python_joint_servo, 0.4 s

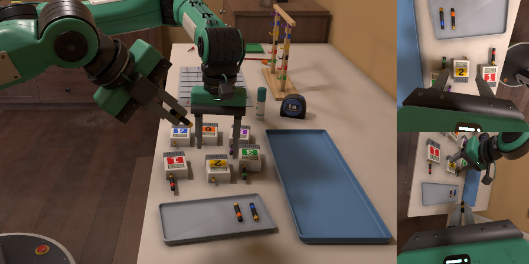R joints 91 -14 -71 57 -89 62 -105, 613 345 235, 7 71 -70, 8 70 71, 8. L joints 122 79 -123 103 97 -83 162, 520 507 87, 6 -6 -100, -66 -76 0, 66. Torso joints 512. Camera 1109 35 506, -72 52 -46, 58 81 0
right.servo_j([1.585, -0.249, -1.234, 0.994, -1.550, 1.086, -1.830])
right.gripper.move(0.008)
left.servo_j([2.128, 1.378, -2.141, 1.805, 1.689, -1.450, 2.820])
left.gripper.move(0.066)
torso.move(0.512)

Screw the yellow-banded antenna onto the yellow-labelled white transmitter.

right.servo_j([1.584, -0.247, -1.234, 0.997, -1.551, 1.086, -1.829])
right.gripper.move(0.000)
left.servo_j([2.072, 1.372, -2.165, 1.803, 1.641, -1.457, 2.927])
